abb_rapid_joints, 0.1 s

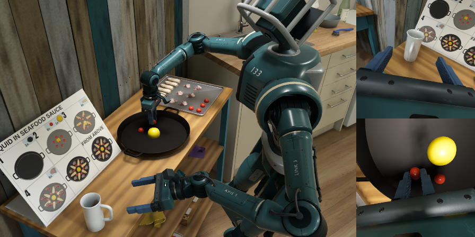R joints 81 39 -98 88 84 -76 68, 499 -201 41, -1 0 -100, 31 95 -1, 22. L joints 0 72 -30 124 -24 -42 -88, 496 339 135, 97 1 -25, 2 -100 1, 94. Torso joints 442. Base. Camera 334 1002 871, 3 -83 -56, -100 -4 -1
T_ROB_R: MoveAbsJ [81.1,39.3,-98.4,88.1,83.7,-76.2,68.4], vmax, fine, tool0;
T_ROB_R: g_MoveTo 21.7;
T_ROB_L: MoveAbsJ [0.4,71.6,-29.6,124.0,-23.6,-42.2,-87.6], vmax, fine, tool0;
T_ROB_L: g_MoveTo 94.0;
Set_torso [441.7];
Set_base [0.0,0.0,0.0];

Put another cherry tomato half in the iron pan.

T_ROB_R: MoveAbsJ [79.2,38.9,-98.9,87.0,82.3,-74.4,68.1], vmax, fine, tool0;
T_ROB_R: g_MoveTo 14.9;
T_ROB_L: MoveAbsJ [0.4,71.6,-29.6,124.0,-23.6,-42.1,-87.5], vmax, fine, tool0;
Set_base [-0.1,0.0,0.0];
